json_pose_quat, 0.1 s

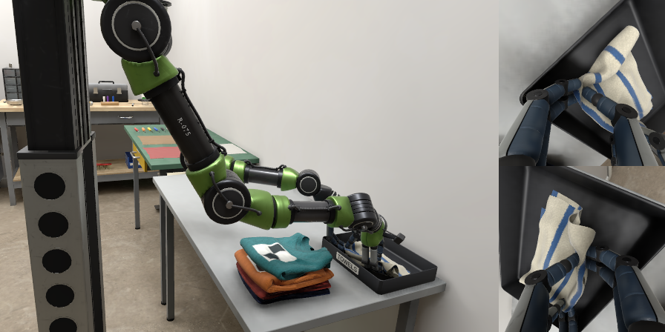R 712 -131 836, 29 11 -95, -72 -63 -29, 1, tips 0 -9 143, 12 9 145, -12 9 145. L 676 -9 834, 30 -1 -95, 79 -55 26, 0, tips 0 8 144, 12 -9 146, -12 -9 145. Base. Camera 130 -988 1372, 22 94 -27, 98 -21 5
{"right": {"position": [0.712, -0.131, 0.836], "rotation": [0.113, -0.895, 0.418, -0.111], "gripper": 0.001, "thumb": [0.000, -0.009, 0.143], "index": [0.012, 0.009, 0.145], "middle": [-0.012, 0.009, 0.145]}, "left": {"position": [0.676, -0.009, 0.834], "rotation": [0.079, 0.871, 0.467, 0.132], "gripper": 0.000, "thumb": [0.000, 0.008, 0.144], "index": [0.012, -0.009, 0.146], "middle": [-0.012, -0.009, 0.145]}, "base": [0.000, 0.000, 0.000]}

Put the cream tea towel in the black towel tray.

{"right": {"position": [0.719, -0.131, 0.832], "rotation": [0.112, -0.895, 0.416, -0.117], "gripper": 0.000, "thumb": [0.000, -0.002, 0.140], "index": [0.012, 0.003, 0.143], "middle": [-0.012, 0.003, 0.143]}, "left": {"position": [0.684, -0.008, 0.830], "rotation": [0.078, 0.870, 0.466, 0.137], "thumb": [0.000, 0.000, 0.140], "index": [0.012, -0.002, 0.142], "middle": [-0.012, -0.002, 0.142]}}
